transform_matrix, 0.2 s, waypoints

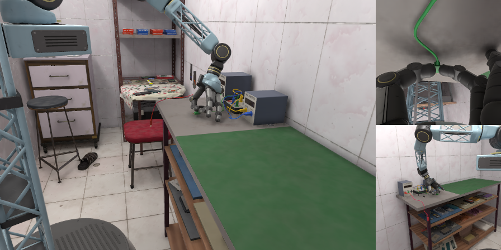R 621 -105 873, -50 -9 -86, -1 -99 11, 4, tips 0 -17 158, 30 98 175, 0 11 160, -30 99 175. Camera -100 -922 1242, 58 72 -37, 78 -62 2
matrix: 0.864 -0.011 -0.503 0.621 -0.063 -0.994 -0.087 -0.105 -0.499 0.107 -0.860 0.873; gripper: 0.004; thumb: 0.000 -0.017 0.158; index: 0.030 0.098 0.175; middle: 0.000 0.011 0.160; ring: -0.030 0.099 0.175

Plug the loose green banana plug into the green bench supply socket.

matrix: 0.866 -0.012 -0.500 0.621 -0.063 -0.994 -0.086 -0.105 -0.496 0.106 -0.862 0.864; gripper: 0.000; thumb: 0.000 -0.010 0.154; index: 0.030 0.097 0.176; middle: 0.000 0.001 0.156; ring: -0.030 0.099 0.174
